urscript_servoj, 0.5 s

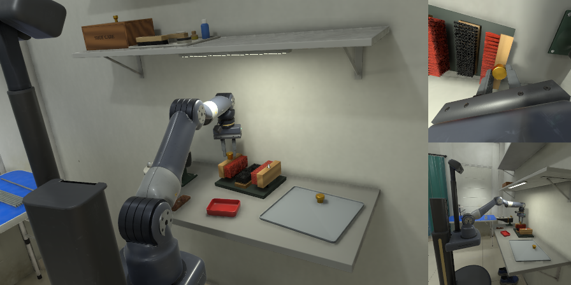R joints 0 64 29 0 86 168, 710 4 118, 0 0 -100, -21 98 0, 30. Torso joints 494. Base. Camera -600 -501 697, 86 37 -35, 36 -93 -11
servoj([-0.0047, 1.1249, 0.5091, 0.0031, 1.5058, 2.9306])
rq_move(185)
set_torso([0.494])
set_base([0.000, 0.000, 0.0000])

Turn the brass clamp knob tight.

servoj([-0.0043, 1.1271, 0.5054, 0.0012, 1.5102, 2.2052])
rq_move(151)
